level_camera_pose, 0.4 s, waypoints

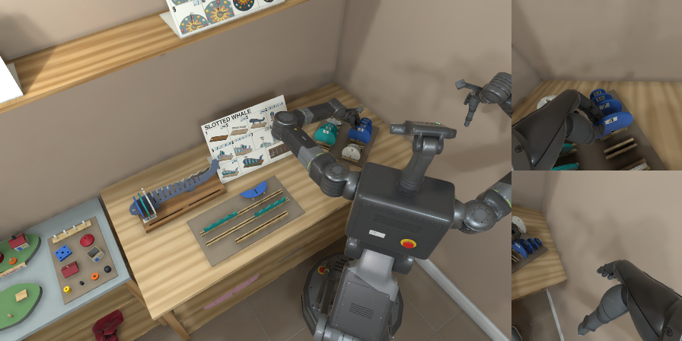R 725 904 946, 0 100 0, 37 0 93, 96, tips 15 -12 123, 21 106 124, 4 106 125, -13 107 122, -28 104 102. L 439 1256 1240, 36 91 -19, -46 0 -89, 2, tips 15 -37 124, 24 -53 126, 6 -54 125, -10 -41 65, -22 -40 59. Base. Camera 1360, -4 79 62, 100 4 0
R681726487500600500537500593096t500500500i500500500m500500500r500500500l500500500 L610814560536591481454500411002t500500500i500500500m500500500r500500500l500500500 B500500500

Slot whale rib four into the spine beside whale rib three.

L610811560536591481454500411000t501485495i498508497m499506498r500500496l501500496
